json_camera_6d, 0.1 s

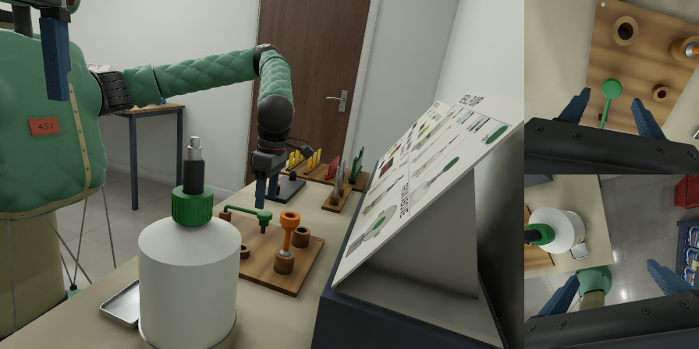R -226 -71 261, -10 94 31, -36 26 -90, 110. L 10 59 781, -10 94 31, -40 25 -88, 67. Camera 394, 10 -95 -31
{"right": {"position": [-0.226, -0.071, 0.261], "rotation": [0.927, 0.201, -0.318, -0.363, 0.258, -0.895], "gripper": 0.110}, "left": {"position": [0.010, 0.059, 0.781], "rotation": [0.911, 0.211, -0.354, -0.400, 0.251, -0.881], "gripper": 0.067}}

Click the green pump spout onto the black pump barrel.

{"right": {"position": [-0.225, -0.070, 0.261], "rotation": [0.927, 0.200, -0.318, -0.363, 0.257, -0.896], "gripper": 0.110}, "left": {"position": [0.008, 0.086, 0.790], "rotation": [0.911, 0.212, -0.354, -0.401, 0.251, -0.881], "gripper": 0.060}}
